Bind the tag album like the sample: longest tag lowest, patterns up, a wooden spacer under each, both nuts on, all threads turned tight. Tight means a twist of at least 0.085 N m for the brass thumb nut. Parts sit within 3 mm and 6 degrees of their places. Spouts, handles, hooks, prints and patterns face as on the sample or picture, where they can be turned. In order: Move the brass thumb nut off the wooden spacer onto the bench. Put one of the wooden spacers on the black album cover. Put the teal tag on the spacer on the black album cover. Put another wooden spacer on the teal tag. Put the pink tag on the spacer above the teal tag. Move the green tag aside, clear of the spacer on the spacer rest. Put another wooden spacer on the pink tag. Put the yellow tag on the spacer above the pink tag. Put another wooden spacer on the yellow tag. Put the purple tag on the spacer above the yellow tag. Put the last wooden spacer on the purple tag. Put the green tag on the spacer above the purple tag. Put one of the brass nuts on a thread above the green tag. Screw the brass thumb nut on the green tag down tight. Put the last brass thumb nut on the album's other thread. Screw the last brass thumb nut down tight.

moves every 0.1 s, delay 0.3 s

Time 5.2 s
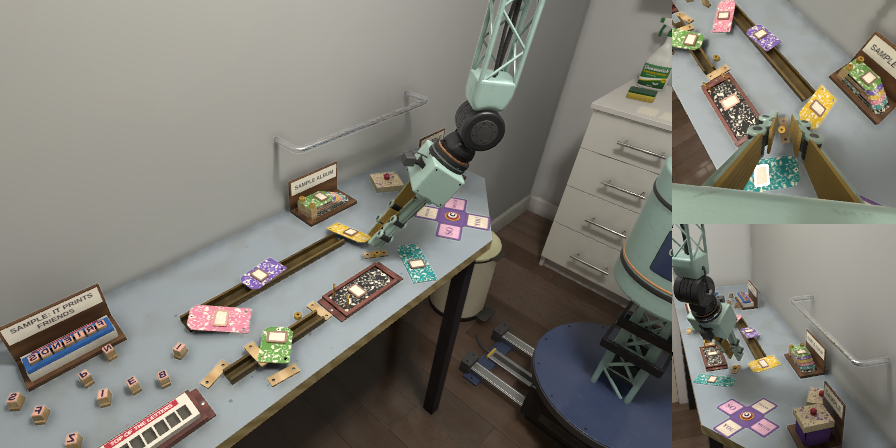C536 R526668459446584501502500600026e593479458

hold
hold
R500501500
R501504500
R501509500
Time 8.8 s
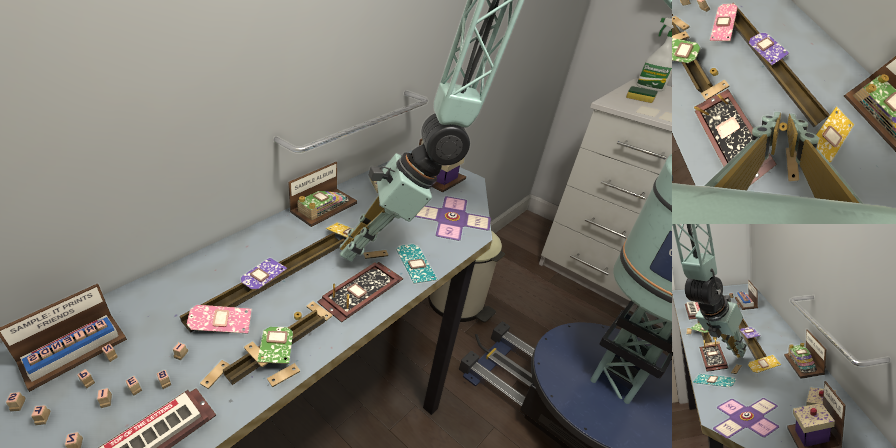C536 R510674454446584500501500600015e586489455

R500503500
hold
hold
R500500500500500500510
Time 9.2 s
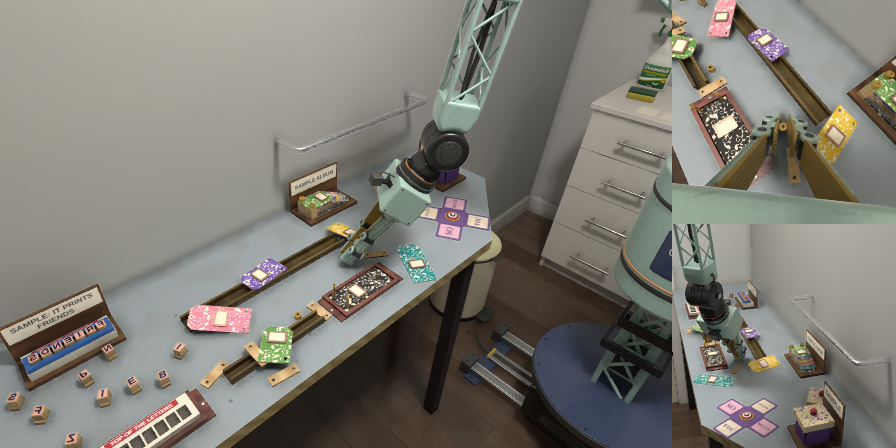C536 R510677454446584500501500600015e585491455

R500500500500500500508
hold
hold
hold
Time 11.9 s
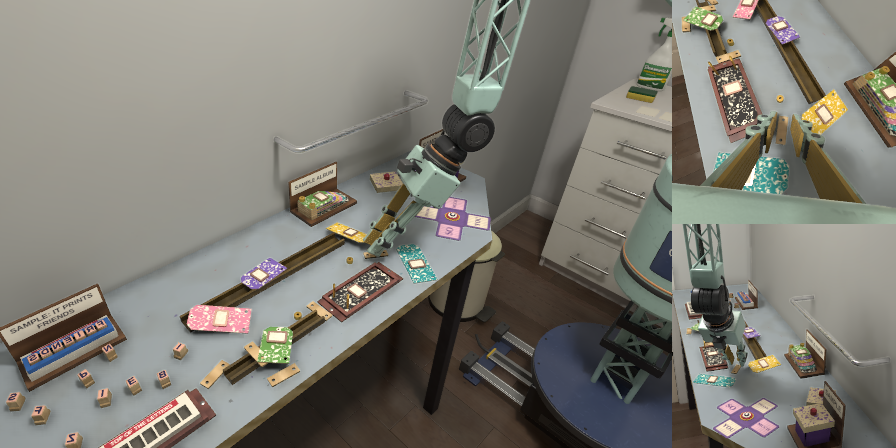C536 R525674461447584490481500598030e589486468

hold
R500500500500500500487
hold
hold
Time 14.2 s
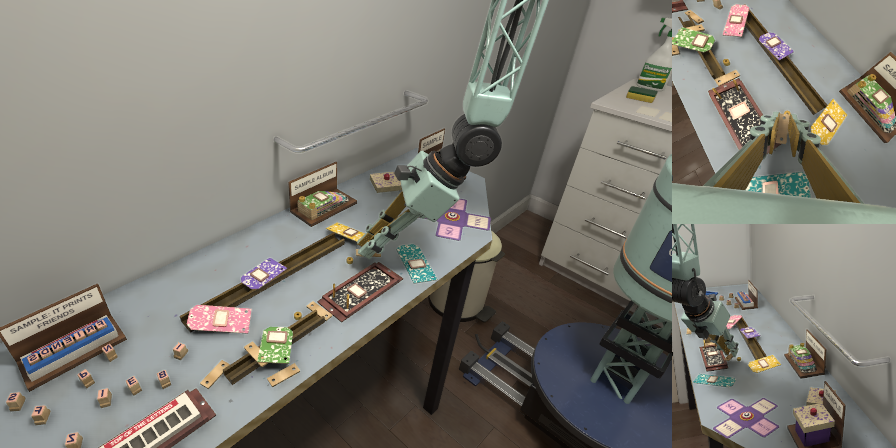C536 R519668449443582508502491600020e591483444

R488494476503516503500
R489494477502517502500
R489495476500518502500
R489495476499518501500
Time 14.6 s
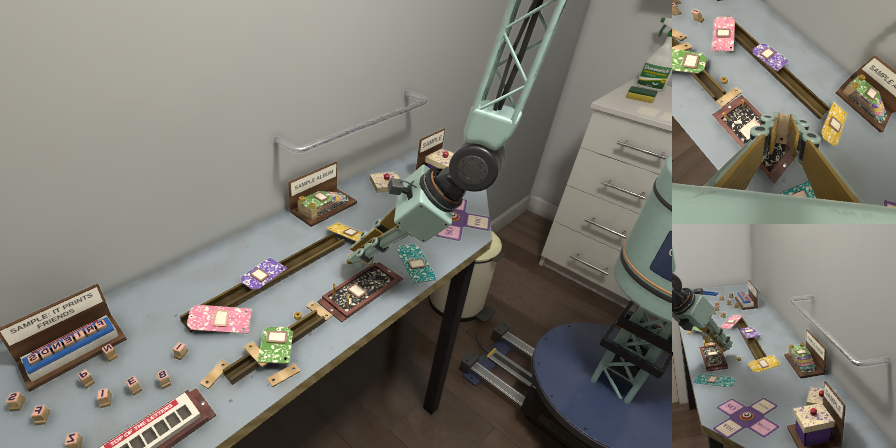C536 R514665441443579523521487597020e592484430

R489495477497518501500
R489495478495518501500
R489495479493518501500
R490495479492517500500
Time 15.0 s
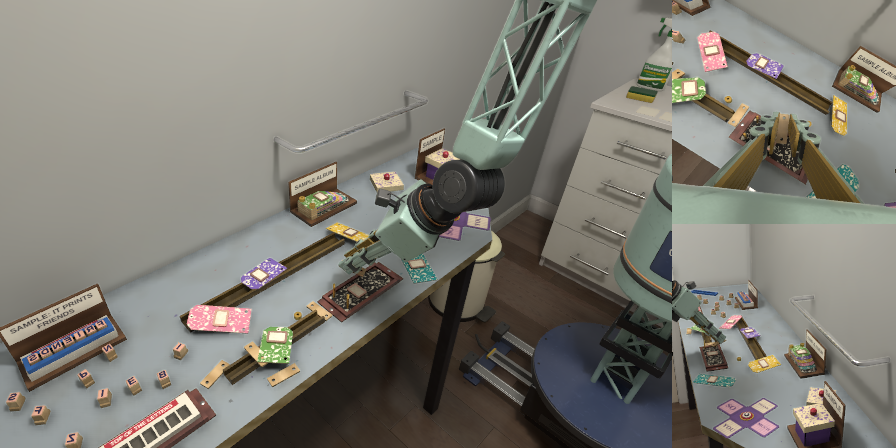C536 R509663430451578538549488586020e594488413

R491496481491515500500
R493498486492511500500
R495501492494507500500
R498505496
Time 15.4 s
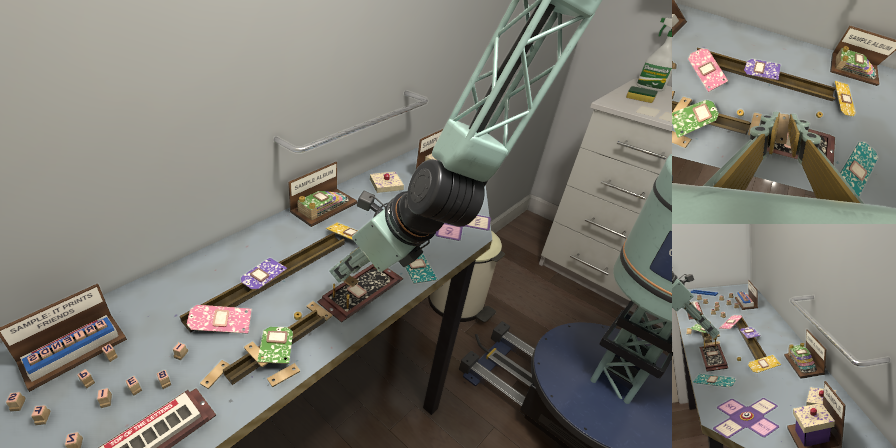C536 R505661422460582541567496574020e594489409

R499508499
R500508500
R500504501
hold
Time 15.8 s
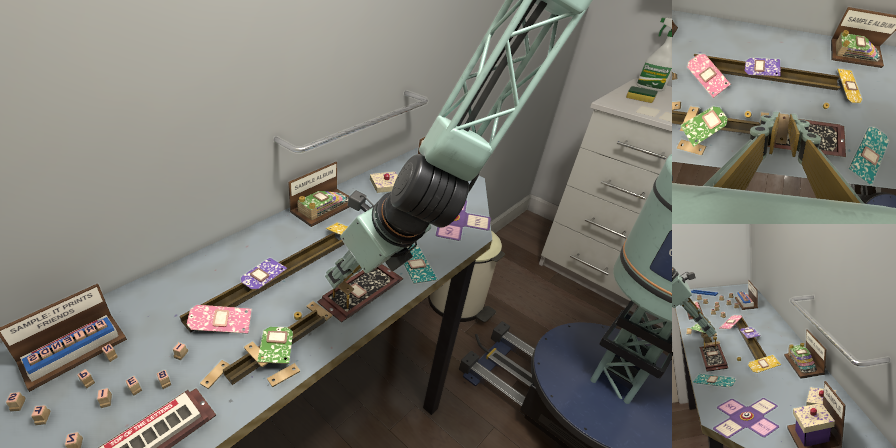C536 R503663419464584539574500568020e593491408

R500500500
R500500500500501500500
hold
hold
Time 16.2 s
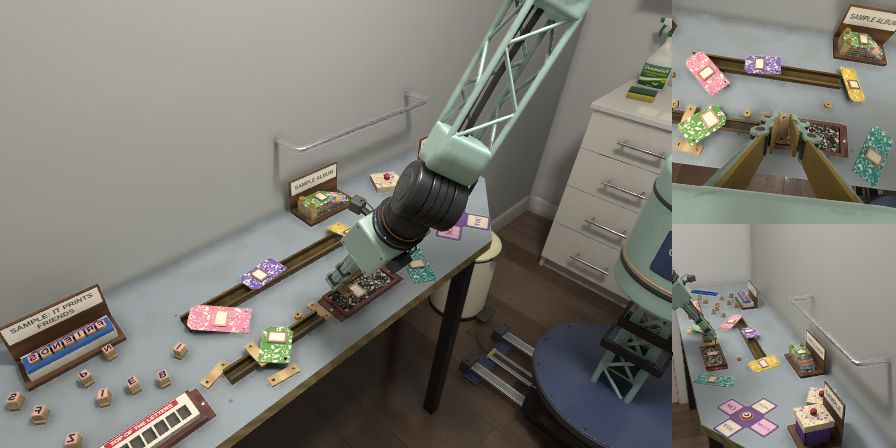C536 R503664419463584539574500568020e593492408

R500501500
R501502501
R501503501
R501504501
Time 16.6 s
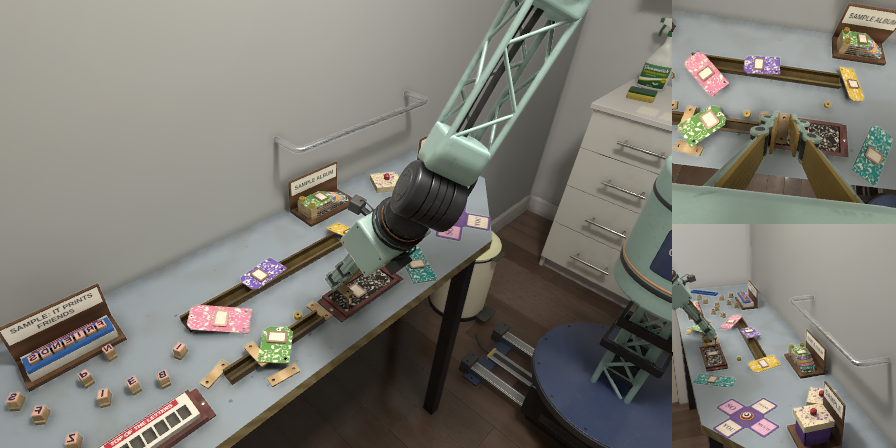C536 R503664419464584540574500567020e593492408

R500507500500500499500
R500510500
R500509500
R500507500
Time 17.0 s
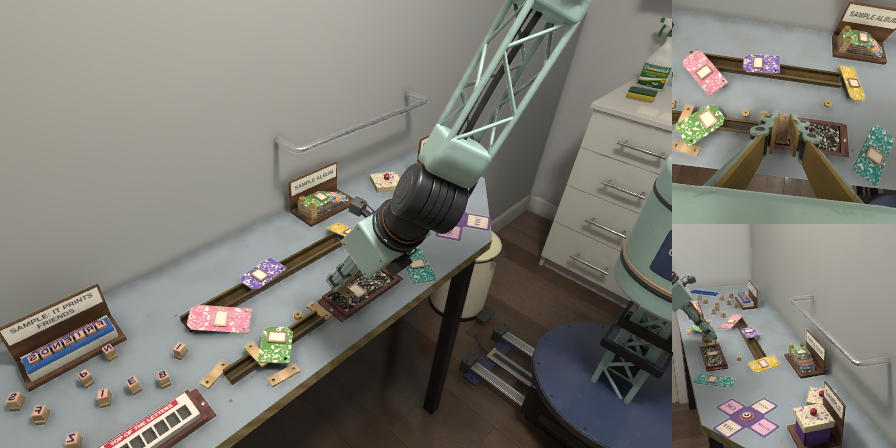C536 R504666420464585540574500567020e592493408

hold
hold
hold
hold
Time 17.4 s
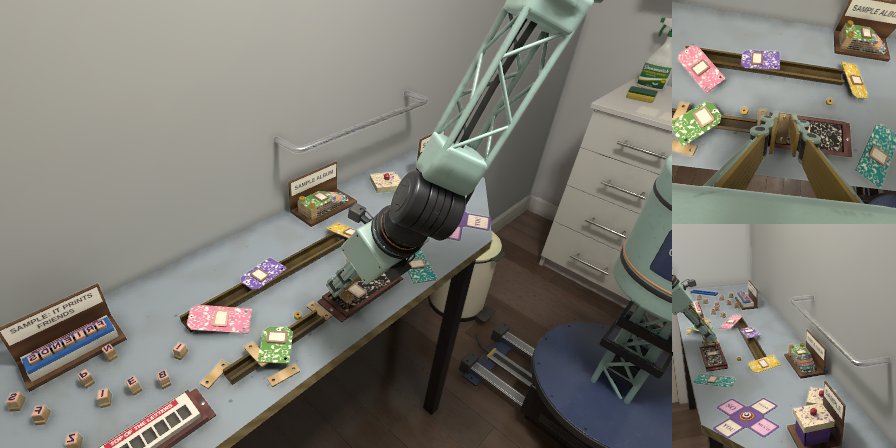C536 R504668419464585540574500567020e591495407

R500503500
R500506500
R499510500
R500512500
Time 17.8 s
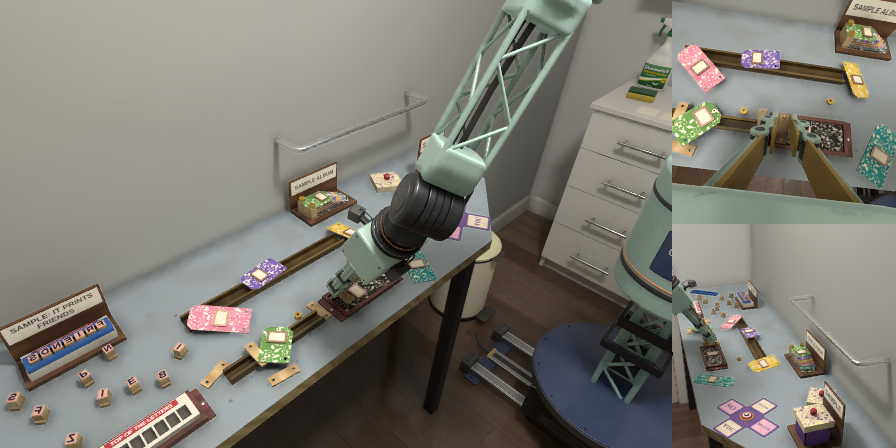C536 R504669419465585540574500567020e590496407

R500511500
R500508500500500500510
R500503500500500500506
R500501500
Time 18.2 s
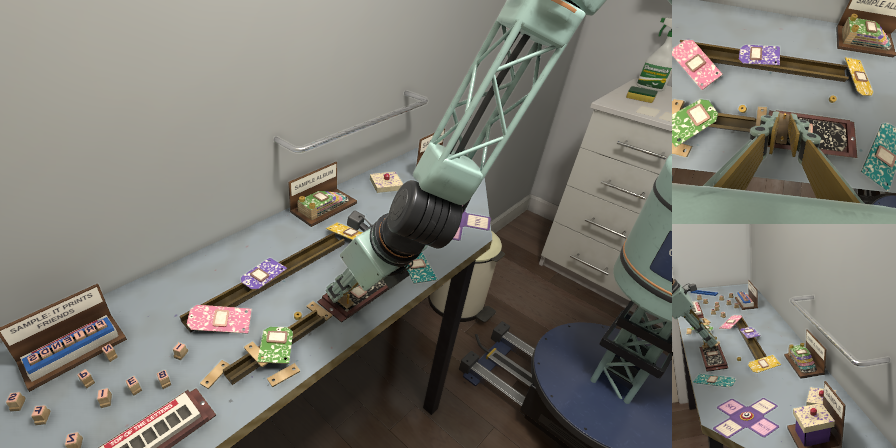C536 R503673420465585540574500567020e588499407

hold
hold
hold
R500496500
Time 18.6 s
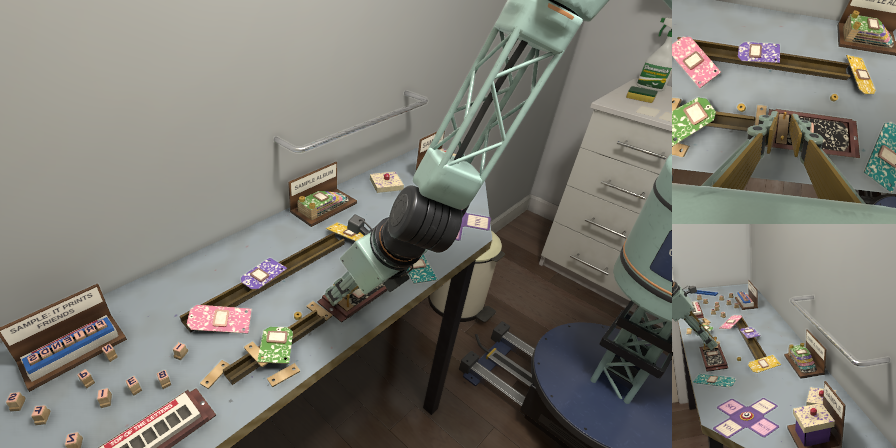C536 R504674419464585540574500567026e588500406

R500489500
R501480501500499501500
R504475503501497502500
R510481508504492501500
R515491512507487500500
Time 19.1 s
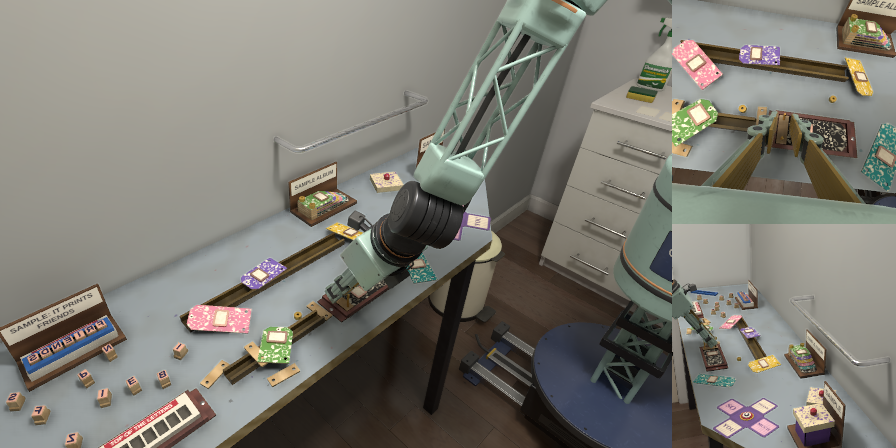C536 R504671419464584540574500567026e589498407

R518500514509485499500
R519502514509484499512
R520502514508484499500
R520503516507483498500
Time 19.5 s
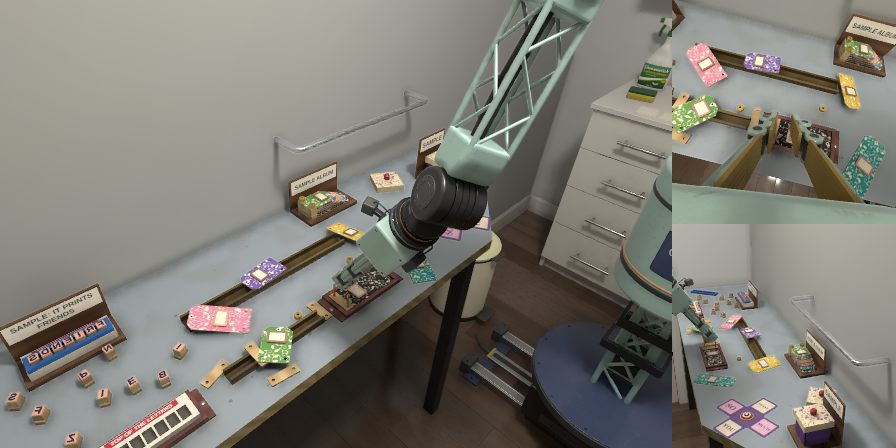C536 R509665424456581539561495579026e594490409

R521502516506483497500
R522503516504483497500
R524503517502483497500
R524503518501483496500
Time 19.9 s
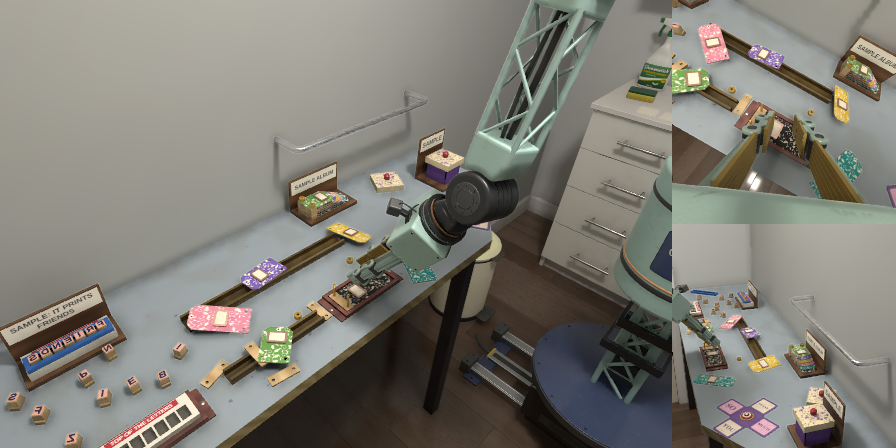C536 R517666429449578536542486589038e595488410

R524503518500483496500
R525503518498484496500
R525503519496486496500
R525503519495487495500
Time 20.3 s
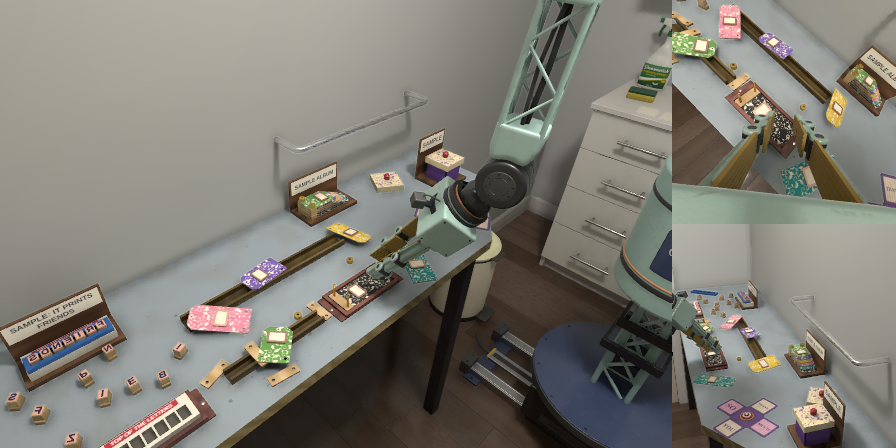C536 R528667437444580523515482597038e595483422

R525504518494487495500
R524503518493488495500
R524504518492489496500
R522504518492490496500
